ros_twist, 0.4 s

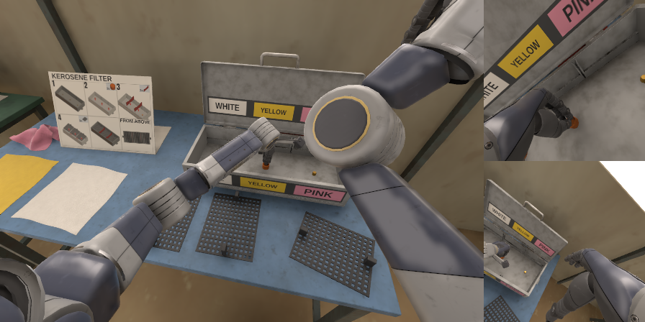R 550 -220 488, 0 0 -100, 100 0 0, 96, tips 15 -12 123, 21 106 124, 4 106 125, -13 107 122, -28 104 102. L 683 21 53, 0 0 -100, -100 0 0, 0, tips 15 -41 124, 24 -50 125, 6 -50 125, -10 -40 61, -21 -40 55. Base. Head 10 45. Camera 115 14 615, 69 12 -71, 17 -99 0

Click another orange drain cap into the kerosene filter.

right_twist: {linear: {x: 0.000, y: 0.000, z: 0.000}, angular: {x: 0.00, y: 0.00, z: 0.00}}
right_gripper: {position: 0.096}
right_thumb: {thumb_x: 0.000, thumb_y: 0.000, thumb_z: 0.000}
right_index: {index_x: 0.000, index_y: 0.000, index_z: 0.000}
right_middle: {middle_x: 0.000, middle_y: 0.000, middle_z: 0.000}
right_ring: {ring_x: 0.000, ring_y: 0.000, ring_z: 0.000}
right_little: {little_x: 0.000, little_y: 0.000, little_z: 0.000}
left_twist: {linear: {x: 0.003, y: 0.000, z: -0.018}, angular: {x: 0.00, y: 0.00, z: 0.00}}
left_gripper: {position: 0.001}
left_thumb: {thumb_x: 0.000, thumb_y: 0.000, thumb_z: 0.000}
left_index: {index_x: 0.000, index_y: 0.000, index_z: 0.000}
left_middle: {middle_x: 0.000, middle_y: 0.000, middle_z: 0.000}
left_ring: {ring_x: 0.000, ring_y: 0.000, ring_z: 0.000}
left_little: {little_x: 0.000, little_y: 0.000, little_z: 0.000}
cmd_vel: {linear: {x: 0.000, y: 0.000}, angular: {z: 0.000}}
head: {pan: 0.00, tilt: 0.00}
